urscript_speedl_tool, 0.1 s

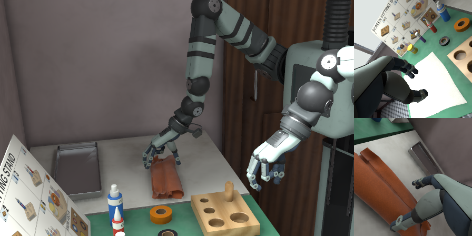R -57 594 1189, -1 100 1, -99 -1 -17, 81, tips 12 -10 103, 20 88 105, 6 89 105, -8 34 55. L 181 450 805, 1 100 0, 93 0 37, 36, tips 13 -15 104, 20 -64 106, 6 -64 105, -8 -34 55. Base. Camera 639, -1 35 94, 100 2 0

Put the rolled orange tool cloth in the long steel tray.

speedl(in_tool([-0.004, -0.002, 0.089, 0.00, 0.00, 0.00]), a=5) # right
rq_move(0) # right
set_thumb([0.000, 0.000, 0.000]) # right
set_index([0.000, 0.000, 0.000]) # right
set_middle([0.000, 0.000, 0.000]) # right
set_ring([0.000, 0.000, 0.000]) # right
speedl(in_tool([0.000, 0.000, 0.000, 0.00, 0.00, 0.00]), a=5) # left
rq_move(140) # left
set_thumb([0.000, 0.000, 0.000]) # left
set_index([0.000, 0.000, 0.000]) # left
set_middle([0.000, 0.000, 0.000]) # left
set_ring([0.000, 0.000, 0.000]) # left
set_base([0.000, 0.000, 0.00])
